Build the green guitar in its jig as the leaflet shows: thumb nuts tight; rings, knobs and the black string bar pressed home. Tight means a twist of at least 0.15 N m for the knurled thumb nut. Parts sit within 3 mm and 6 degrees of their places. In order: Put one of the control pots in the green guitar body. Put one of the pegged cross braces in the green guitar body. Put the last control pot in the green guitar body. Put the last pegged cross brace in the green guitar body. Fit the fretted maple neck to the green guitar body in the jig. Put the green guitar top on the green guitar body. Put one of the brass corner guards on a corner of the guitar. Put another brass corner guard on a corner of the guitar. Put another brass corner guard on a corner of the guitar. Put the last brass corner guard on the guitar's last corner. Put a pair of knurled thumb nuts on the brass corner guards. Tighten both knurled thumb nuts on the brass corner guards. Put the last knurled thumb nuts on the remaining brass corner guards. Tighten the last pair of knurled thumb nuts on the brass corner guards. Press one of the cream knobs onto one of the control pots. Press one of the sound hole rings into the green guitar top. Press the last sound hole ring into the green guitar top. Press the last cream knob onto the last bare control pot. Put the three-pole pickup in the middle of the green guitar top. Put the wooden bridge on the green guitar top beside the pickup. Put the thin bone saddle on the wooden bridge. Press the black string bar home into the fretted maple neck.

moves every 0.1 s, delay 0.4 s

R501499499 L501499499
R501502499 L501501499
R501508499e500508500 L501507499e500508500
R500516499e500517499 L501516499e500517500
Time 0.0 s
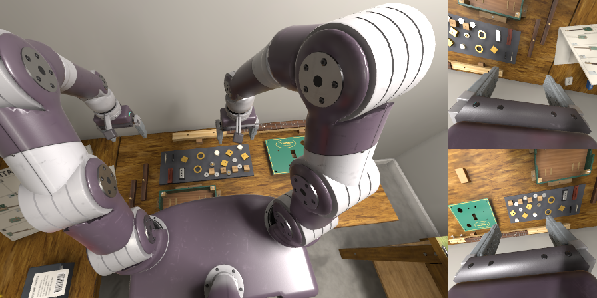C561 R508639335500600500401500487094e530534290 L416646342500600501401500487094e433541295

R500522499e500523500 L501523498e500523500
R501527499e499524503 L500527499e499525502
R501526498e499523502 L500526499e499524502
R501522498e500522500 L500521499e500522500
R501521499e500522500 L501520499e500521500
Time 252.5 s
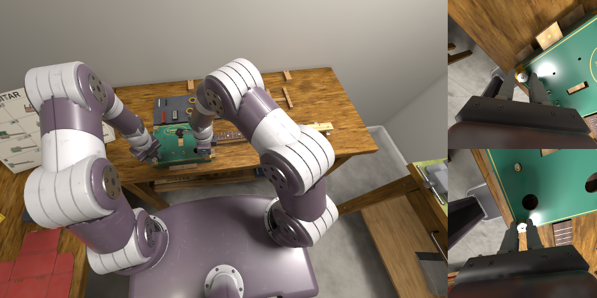C561 R480683343500600499508500600020e503566315 L427681337500600500565500576031e434561309

hold
hold
R500499499500516500500
R500499499500532500500
R500499499500542500500
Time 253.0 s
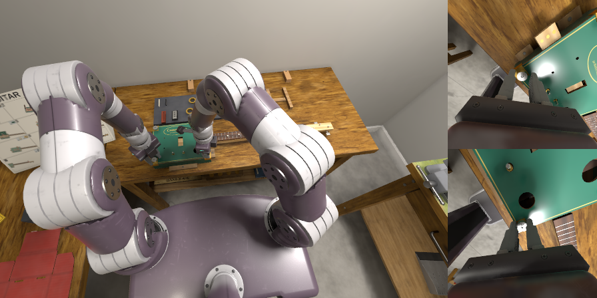C562 R480683343501600500511500599020e503566315 L427681337500600499564500576031e434561308

R501499499500540500500 L501499499
R501499499500526500500
R501499499500510500500
hold
hold
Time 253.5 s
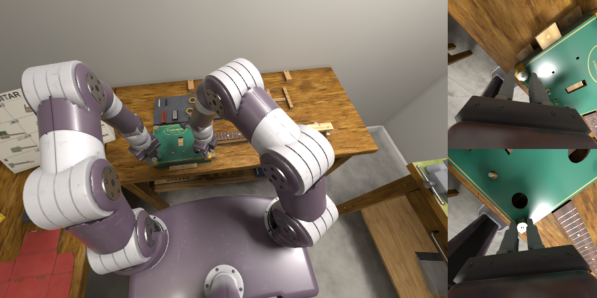C561 R480683343500600499545500589021e503566315 L427681337500600500564500576031e434561309

R501499499500500500510
hold
hold
hold
hold
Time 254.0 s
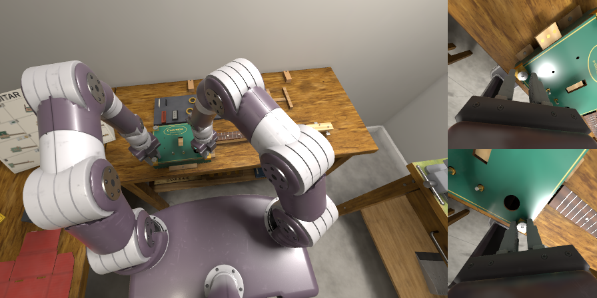C561 R480683343500600499565501576021e503567316 L427681337500600500564500576031e434561309

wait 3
R500499499500484501500
R500499499500467501500
R501499499500458500500
R501500499501457500500
R501500499500458500500
R501499499500462500469
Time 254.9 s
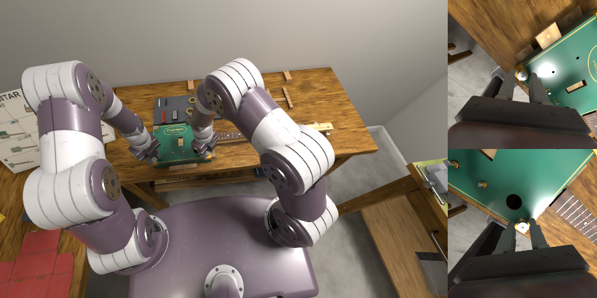C561 R480682343500600499553501585031e503566315 L427681337500600500564500576031e434561309

R501499499500475500500
R501499499
hold
hold
hold
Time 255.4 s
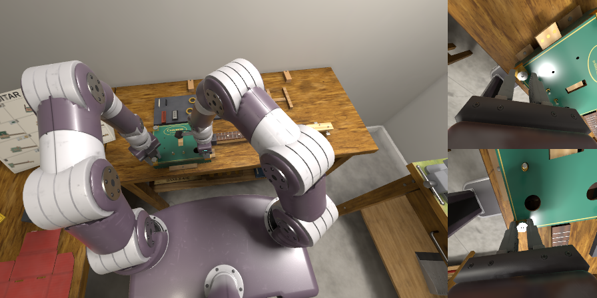C561 R480683343501600500484500599021e503566315 L427681337500600500564500576031e434561309

R500499499500508500500
R500499499500516500500
R501499499500520501500
R501499499500518501500
R501499499500512500500
hold
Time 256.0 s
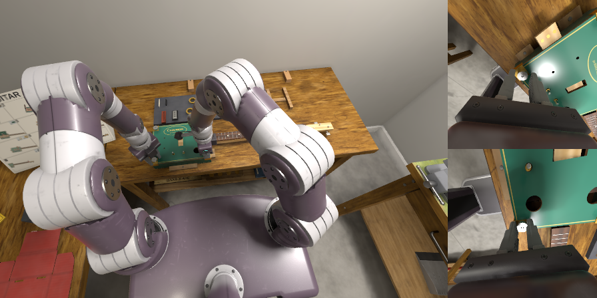C561 R480683343501600500487500599021e503567315 L427681337500600500564500576031e434561309

hold
hold
hold
R501499499500514500500
R501499499500529500500
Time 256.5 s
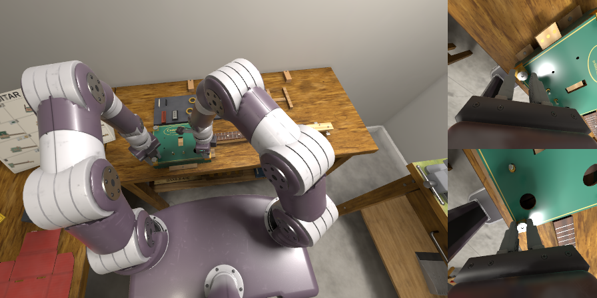C561 R480683343500600499508501600020e503566315 L427681337500600500564500576031e434561309

R501499499500536500500
R501499499500535500500
R501499499500523500500
hold
hold
hold
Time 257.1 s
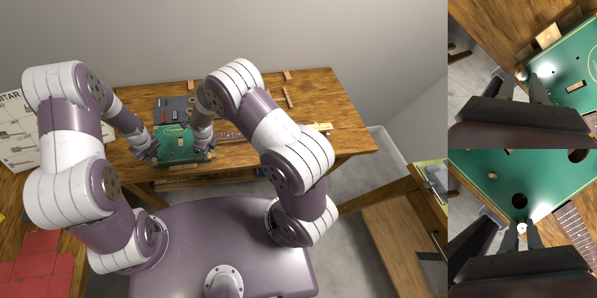C561 R480683343500600499545501589021e503567315 L427681337500600500564500576031e434561309

hold
R501499499500500500510
hold
hold
hold
hold
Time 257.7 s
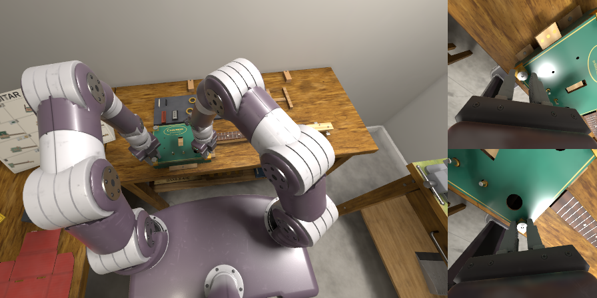C561 R480683343500600499556501583021e503566315 L427681337500600500564500576031e434561309

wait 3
R501490499501497500500 L501491499
R500480499501495500500 L501482499
R500475499501495500500 L501478499501500500500
R501477499500496500500 L501480499
R501486500500497500500 L500488500
R501494500 L500495500
hold
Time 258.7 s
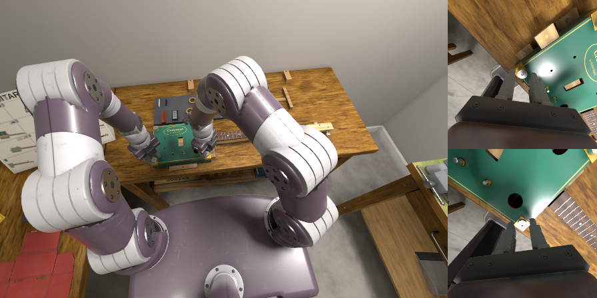C561 R480679343500600500553500585031e504564313 L427678337500600500564500576031e435558306

L501499499
hold
B502496500
B505489500
B510481500
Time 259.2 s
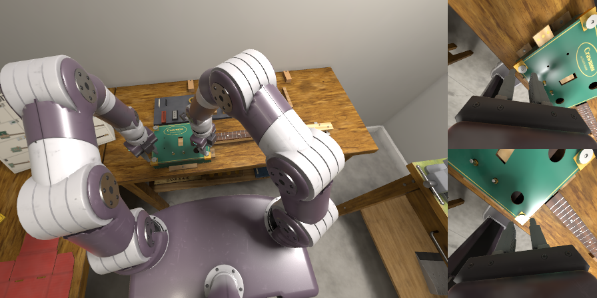C561 R480673343500600500550500587031e506560312 L427673337500600500564500576031e435555304

B514473500
B518465500
B521457500
B524452499
B527446499
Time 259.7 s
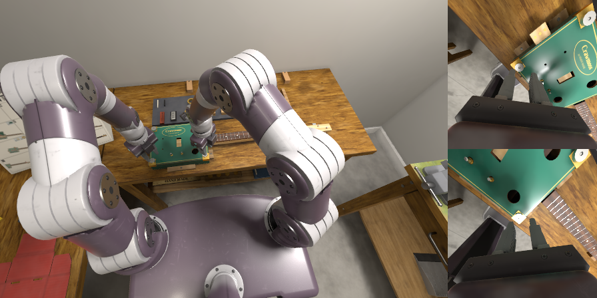C561 R481673344500600500550499587031e508560313 L428673337501600501564499576031e437555305

B529442499
B530439500
B532436500
B533435500
B533434499
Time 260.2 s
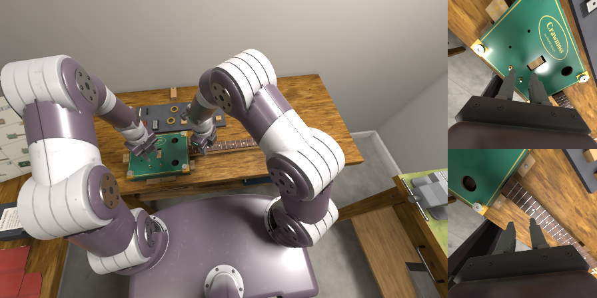C561 R480673343500600500550500587031e507560312 L428672337500600500565499576031e436555304

B532434499
B532436499
B530440500
B529443500
B526447500
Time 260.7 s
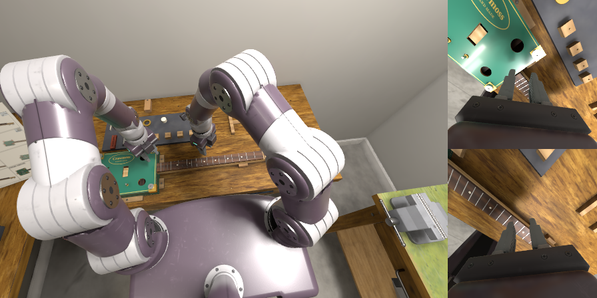C561 R480673343500600500550500587031e506560312 L427673337500600500564500576031e435555304

B523454499
B520460499
B517467500
R498499498500500500500 B513475500
B509483500
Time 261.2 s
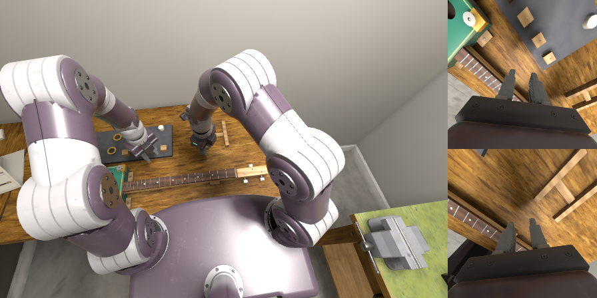C562 R479673343500600500550500587031e505560311 L427672336500600500564500576031e435555303

B504491500
hold
R499499498
hold
hold
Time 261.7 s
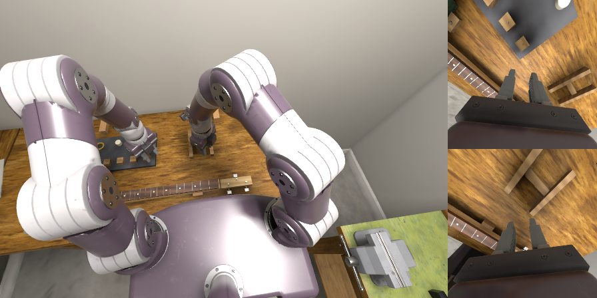C562 R479673342500600500550500587031e505559311 L427672336500600500564500576031e434555303

hold
hold
hold
hold
R504499500 L499499502500498500509
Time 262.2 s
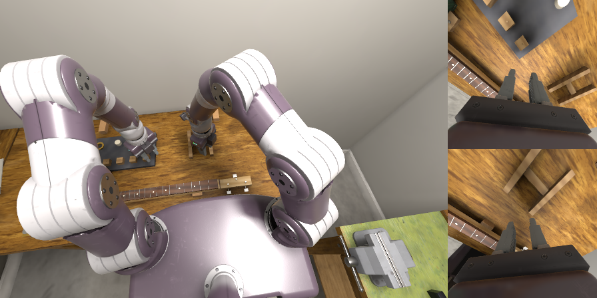C561 R480673343500600500550500587031e506560312 L427673337500600500564499576031e436555304

R508499502 L496500508500495500500
R515499505 L489501520500488500500
R520500508 L481503533500481500500
R521500508 L475503544500474501500
R518499507 L472504549500471501500
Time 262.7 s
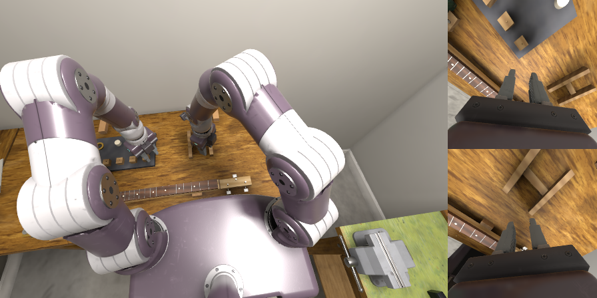C561 R480673343500600500550500587031e506560312 L427672337500600500564500577032e435555304

R512499504 L473504547501472501500
R506499501 L476504541501475501500
R503499499 L481505532501480501500
L487509522501486500500
L493514513501492500500
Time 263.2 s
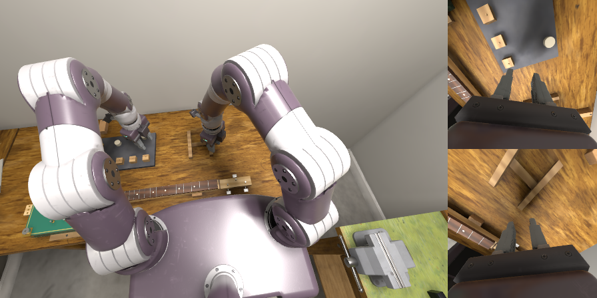C561 R489673347500600500550500587031e511559314 L417674355500600499533500595040e430563313

L497518506501496501500
L499512502
L501504500
L501499499501500500500
hold
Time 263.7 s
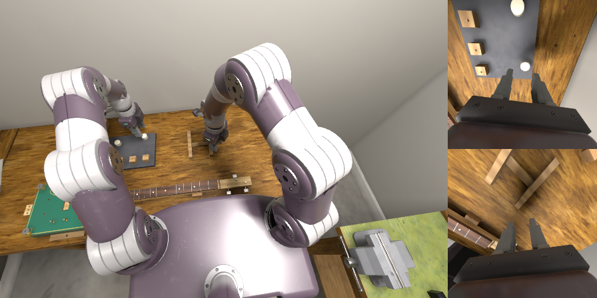C561 R490673347500600500550500587031e512558314 L408679370501600500502500600040e425575321

hold
hold
hold
L500508500
L499516500
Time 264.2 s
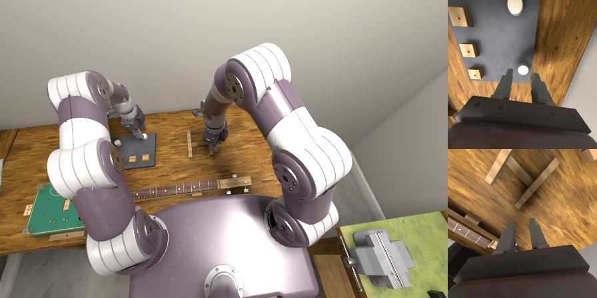C561 R490673347500600500550500587031e512559314 L407682371500600501501499600040e424578322

L499519499
L499515499
L500512499
L501510499
hold
L501501499
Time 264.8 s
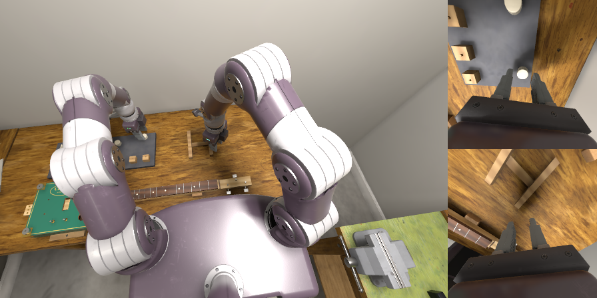C561 R490673347500600500550500587031e512559314 L407687371500600500501500600040e423582324

hold
L501499499
L501499499500500500460
hold
hold
hold
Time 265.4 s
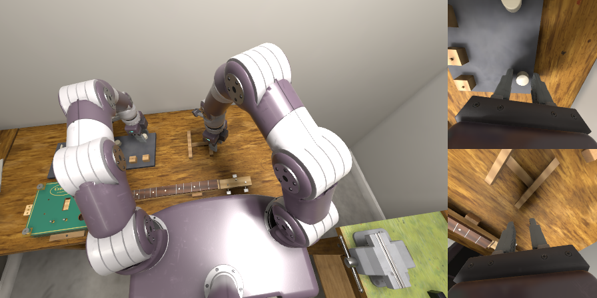C561 R490673347500600500550500587031e512559314 L407692371500600501501499600040e423585325

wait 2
L501492499
L499482496
L494463488500499500500
L489449476
L481449461499498500500
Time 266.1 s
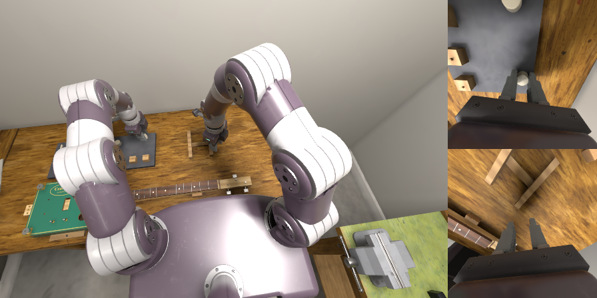C561 R490673347500600500550500587031e512559314 L407692371500600500501500600024e423585325

L474460449499498500500
L469477441499498500500
L468491439498498500500
L468498438498497500500
R501499500 L468499438499497500500
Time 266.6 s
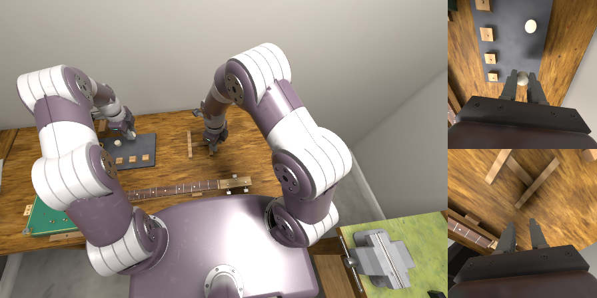C561 R490673347500600500550500587031e512559314 L400672359500600502498498600024e422569315

L468499437
L469499436499498501500
L469499437499497501500
L468500437499497500500
L468500439499497500500
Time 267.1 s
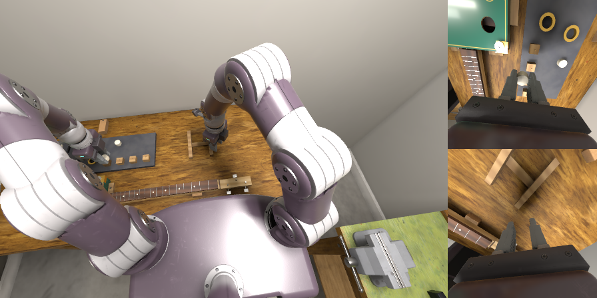C561 R490673347500600500550500587031e512559314 L383669328501600501494499600024e413558298

L470500442
L473499448499498501500
L478499455
L483499465499498501500
L488500476
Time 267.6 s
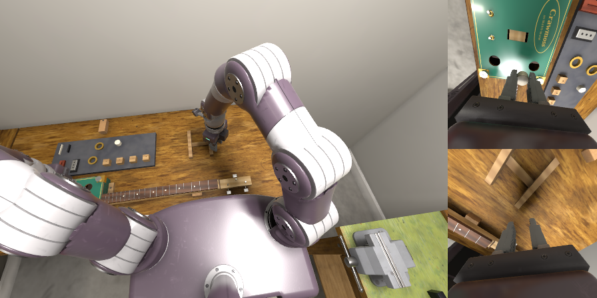C561 R490673348500600500550500587031e512559315 L366669298501600502489498599024e403555281

L494503486
L498505493499500500500
L500504497
hold
L501500499
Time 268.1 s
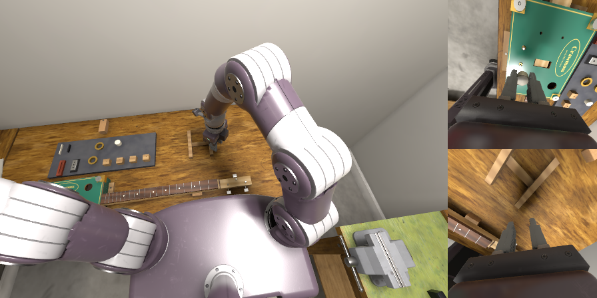C561 R490673348500600500550500587031e512559315 L356669280500600501487499599024e397556270

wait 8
L501500500
L501503500
L501505500
L502505499
L502504499
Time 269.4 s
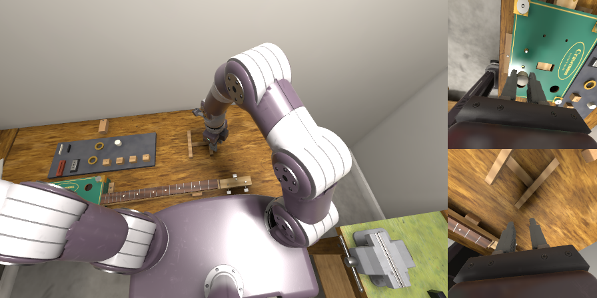C561 R490673348500600500550500587031e512559315 L356671279500600500487500599024e396558269

L501504499
L501505500
L501505499
L501505499
L501505499
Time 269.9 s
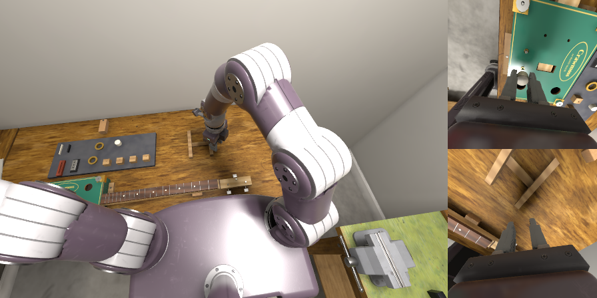C561 R490673348500600500550500587031e512559315 L356674279500600500487500599024e395560270

L502505499
L501504499
L501504500
L501505500
L501505499
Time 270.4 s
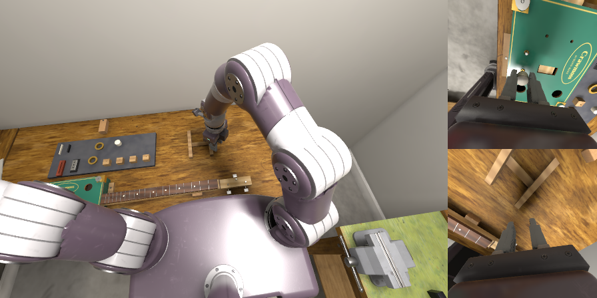C561 R490673348500600500550500587031e512559315 L356677279500600500487500599024e393562270

L501505499
L501505499
L501505499
L501505499
L501504499
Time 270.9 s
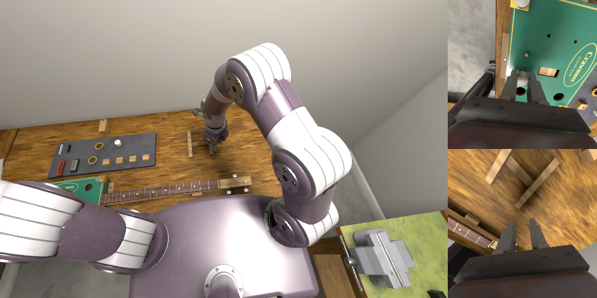C561 R490673348500600500550500587031e512559315 L356680279500600500487500599024e392564270

hold
hold
hold
L501502500
L501504500
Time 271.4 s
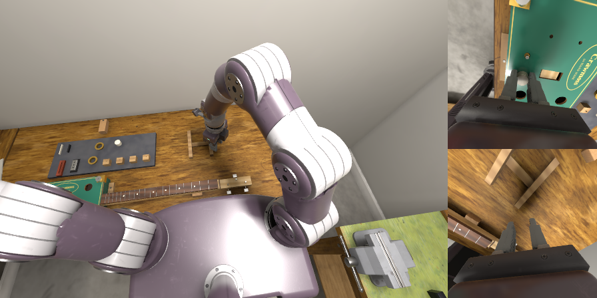C561 R490673348500600500550500587031e512559315 L356683279500600500487500599024e390566271

L502506500
L502507499
hold
L501506499
L501503499
L501500499
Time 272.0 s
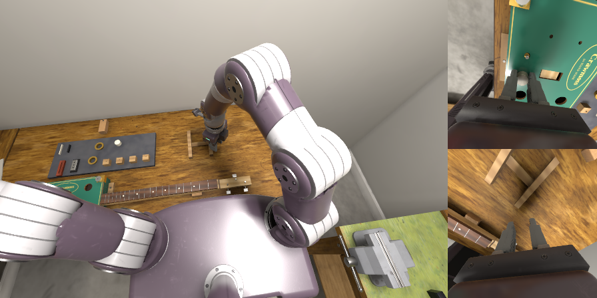C561 R490673348500600500550500587031e511559315 L355683279500600500487500599024e389566271

L501499499
L501498499
L502497499
hold
hold
L502498499500500500511
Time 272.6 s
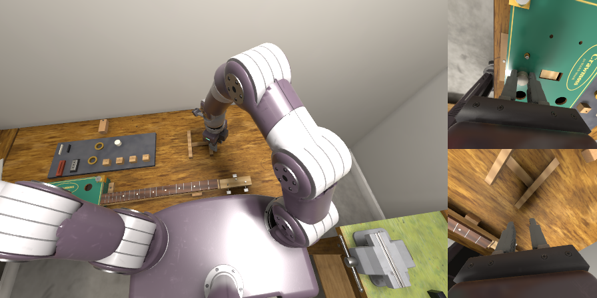C561 R490673348500600500550500587031e512559315 L356683279500600500487500599024e390566271

L502499499
hold
hold
hold
L500489500
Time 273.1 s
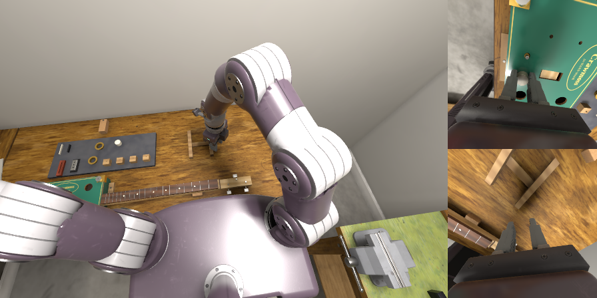C561 R491672348500600500550500587031e513559315 L356683279500600500487500599024e391566271

L501480500
L501480502500499500500
L501486507500496500500
L501493519500488500500
L501497532500480500500
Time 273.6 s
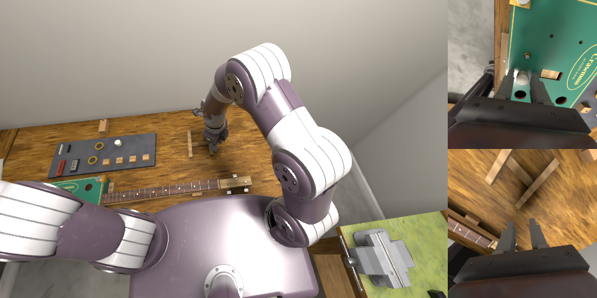C561 R490673348500600500550500587031e513559315 L356682279500600500487500599035e391565270

L501499547500471500500
L501499558500465500517
L502500563500462500500
L502499565500461500500
L502499564500461500500
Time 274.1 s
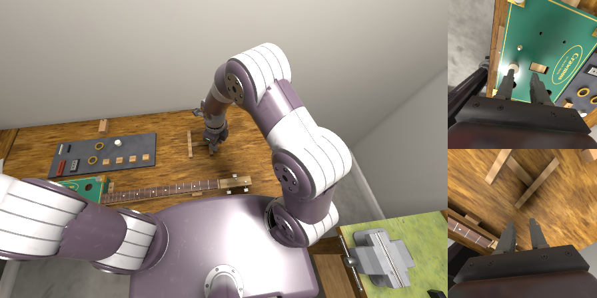C561 R490672348500600500550500587031e512559315 L356676287500600500471500596035e394562275

L502499559501464501500
L502500552501468501500
L501500543501473501500
L501506533501480500500
L501512523501486500500
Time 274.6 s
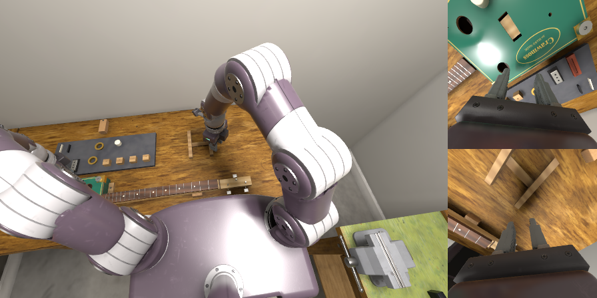C561 R490673347500600500550500587031e512559314 L357676318500600499418501557052e396568292

L501518512501492500500
L501518505
L501512501501499500500
hold
hold
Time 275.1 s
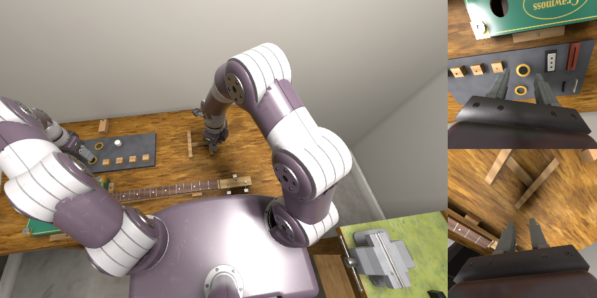C561 R490673347500600500550500587031e512558314 L357678339500600499401500517052e396576304

hold
hold
L501499499
hold
hold
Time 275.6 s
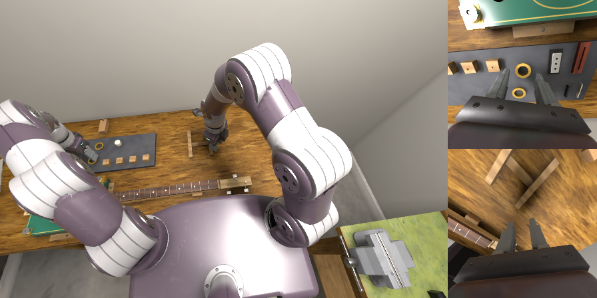C561 R490673347500600500550500587031e512558314 L357684341500600500401500514052e395581305

L501508499
L500516499
L500518498
L500513499
L501506499500500501500
L501501499
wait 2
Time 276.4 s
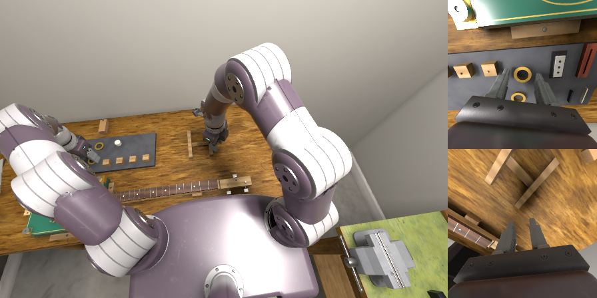C561 R490673347500600500550500587031e512559314 L357689341501600500401501514052e394585306

L501499499500500500460
L501499499500500500460
L501499499500500500460
hold
hold
L501498500500500500460
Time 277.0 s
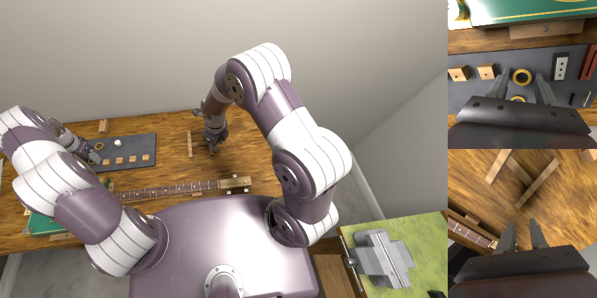C561 R490673347500600500550500587031e512559314 L357691341500600500401500514052e394586306

hold
hold
hold
hold
hold
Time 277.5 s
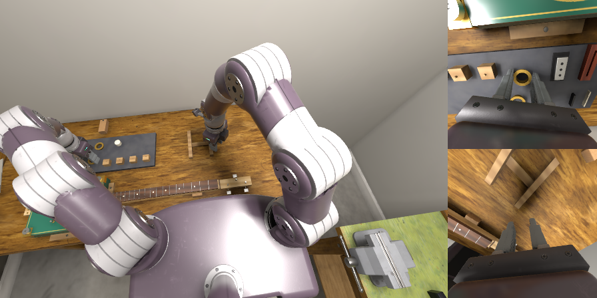C561 R490673347500600500550500587031e512559314 L357691341500600500401500514037e394586306

L501490499
L501480499
L501465498
L502456494500499500500
L505464484500496500500
L508480472500493500500
L511492456499489499500
L514497444499485499500
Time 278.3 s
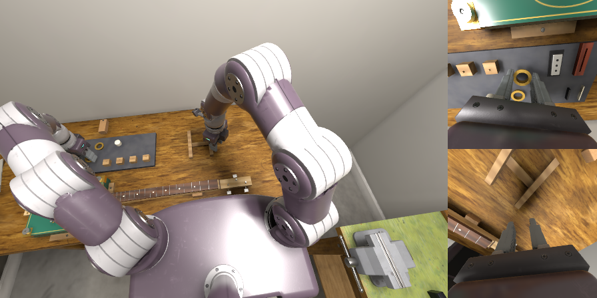C561 R491673347500600500550500587031e513559314 L357684340500600500401500514037e396581305

L516498436499483499500
L516498434499483500500
L516499435499484500500
L516499439499484500500
L514499446499486499500
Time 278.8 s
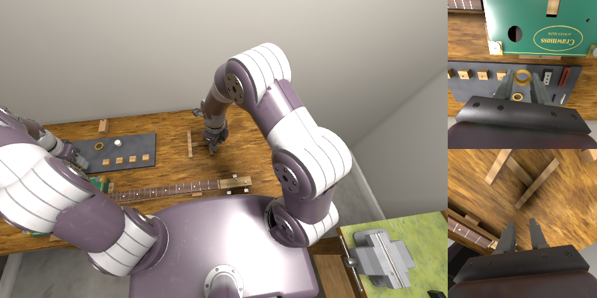C561 R490673347500600500550500587031e512559314 L360674324500600501400500498037e399566294

L512499454499488499500
L509500466499492500500
L507502476499494500500
L504507486
L503510493500498500500
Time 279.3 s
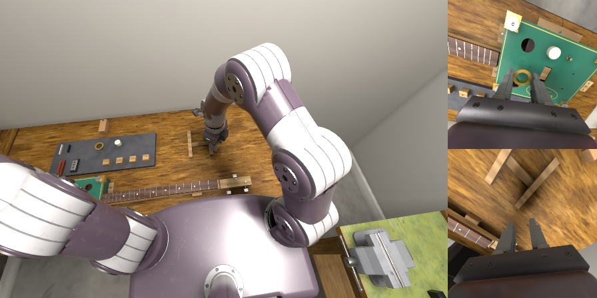C561 R490673348500600500550500587031e512559315 L367674293500600501404500471037e401557278

L501509497
L501505499
hold
hold
L501499499
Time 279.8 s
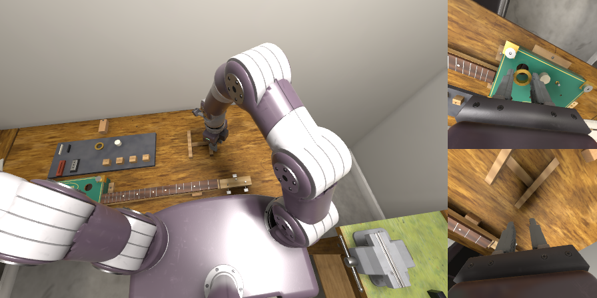C561 R490673348500600500550500587031e512559315 L370677282500600500408500462037e400558272

hold
hold
hold
hold
hold
hold
